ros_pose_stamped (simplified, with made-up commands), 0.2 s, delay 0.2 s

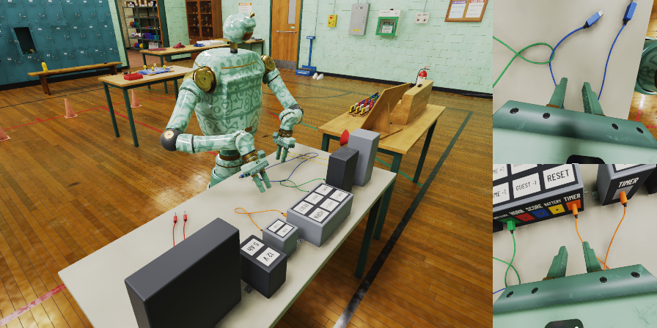R 500 -302 121, 56 1 -83, 0 -100 -1, 30. L 366 -2 90, -3 -19 -98, -97 23 -2, 30. Base. Camera 1095 -1084 754, -59 66 -47, 75 66 -1
right_pose: {position: {x: 0.5004, y: -0.3018, z: 0.1207}, orientation: {x: -0.956, y: -0.001, z: -0.293, w: 0.004}}
right_gripper: {position: 0.0297}
left_pose: {position: {x: 0.3665, y: -0.0022, z: 0.0900}, orientation: {x: 0.618, y: -0.780, z: 0.067, w: 0.071}}
left_gripper: {position: 0.0297}
base: {forward: 0.0000, left: 0.0000, turn_left: 0.000}

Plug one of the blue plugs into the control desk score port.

right_pose: {position: {x: 0.4583, y: -0.3842, z: 0.1392}, orientation: {x: -0.956, y: 0.003, z: -0.293, w: 0.002}}
left_pose: {position: {x: 0.3324, y: -0.1031, z: 0.0720}, orientation: {x: 0.364, y: -0.931, z: 0.017, w: 0.018}}
base: {forward: -0.0001, left: 0.0000, turn_left: 0.000}
